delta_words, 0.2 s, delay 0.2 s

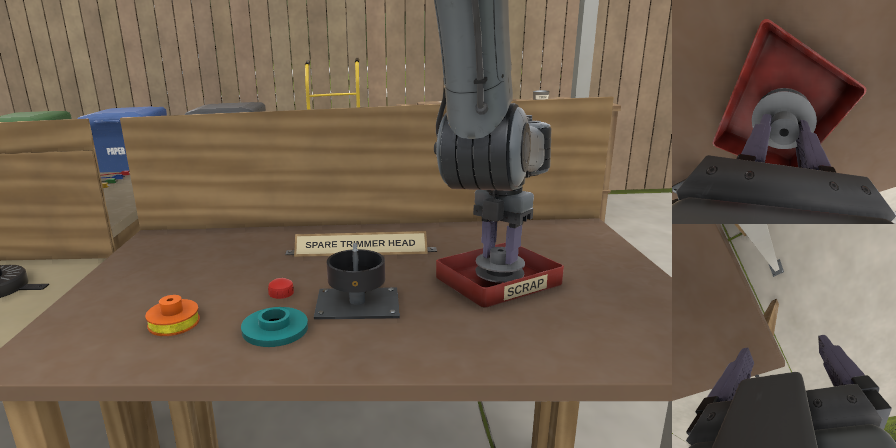R 651 338 723, 0 100 0, 97 0 -25, 94. L 292 405 940, 0 100 0, 69 0 -72, 37. Base. Camera 467, -2 33 94, 100 5 0

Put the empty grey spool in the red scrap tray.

R right 0 L down 18 tipaway 0 close 37 B500500500
